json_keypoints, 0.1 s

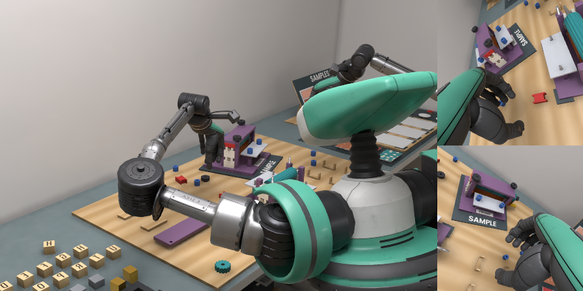R 577 -262 1049, 0 0 -100, 97 25 0, 45, tips 15 17 124, 21 77 126, 4 77 126, -13 76 122, -27 79 109. L 589 99 959, -1 0 -100, -65 76 0, 38, tips 15 -20 124, 21 -73 125, 4 -74 125, -13 -74 122, -28 -75 109. Base. Camera -663 769 1566, 82 -45 -37, -47 -88 2
{"right": {"points": [577.4, -261.5, 1169.3, 545.7, -269.7, 1049.3, 608.5, -253.4, 1049.2], "thumb": [15.2, 16.7, 124.2], "index": [20.8, 76.6, 125.5], "middle": [3.8, 76.6, 125.6], "ring": [-12.7, 76.5, 121.5], "little": [-27.3, 78.9, 109.0]}, "left": {"points": [590.1, 98.8, 1079.4, 570.3, 120.9, 959.6, 608.4, 76.7, 959.3], "thumb": [15.2, -20.5, 124.4], "index": [20.9, -73.2, 125.3], "middle": [4.1, -74.3, 125.0], "ring": [-12.9, -73.9, 121.6], "little": [-27.8, -75.4, 109.0]}, "base": [0.0, 0.0, 0.000]}

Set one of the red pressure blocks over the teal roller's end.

{"right": {"points": [577.4, -261.5, 1169.2, 545.5, -269.7, 1049.3, 608.8, -253.3, 1049.2], "thumb": [15.3, 16.0, 124.2], "index": [20.7, 76.8, 125.5], "middle": [3.8, 76.9, 125.5], "little": [-27.3, 78.5, 108.9]}, "left": {"points": [594.0, 73.4, 1042.0, 579.6, 96.6, 922.1, 607.0, 50.5, 921.9], "thumb": [15.2, -21.5, 124.4], "index": [21.0, -72.2, 125.3], "middle": [3.8, -73.8, 125.0], "ring": [-13.0, -74.6, 121.6], "little": [-27.7, -75.2, 109.0]}, "base": [0.0, 0.1, 0.000]}
